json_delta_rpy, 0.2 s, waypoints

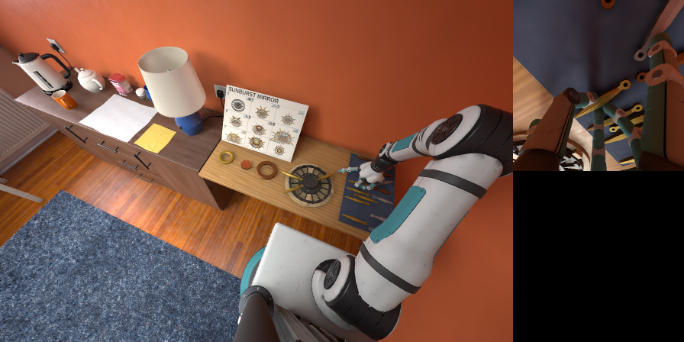R 579 -98 23, 0 0 -100, -100 -9 0, 15, tips 0 -15 146, 104 -34 137, 9 13 146, -9 13 146, -102 -33 138. Base. Camera 4 213 830, 46 20 -87, 40 -91 0

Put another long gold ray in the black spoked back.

{"arm": {"position": {"x": -0.7, "y": -0.5, "z": 19.0}, "grip": 0.00, "thumb": {"thumb_x": 0.0, "thumb_y": 1.7, "thumb_z": -2.0}, "index": {"index_x": -1.0, "index_y": 1.0, "index_z": 1.0}, "middle": {"middle_x": -1.1, "middle_y": -2.0, "middle_z": -1.2}, "ring": {"ring_x": 2.0, "ring_y": -2.0, "ring_z": -1.0}, "little": {"little_x": 1.0, "little_y": 0.0, "little_z": 0.0}}, "base": {"forward": -0.1, "left": 0.0, "turn_left": 0.0}}
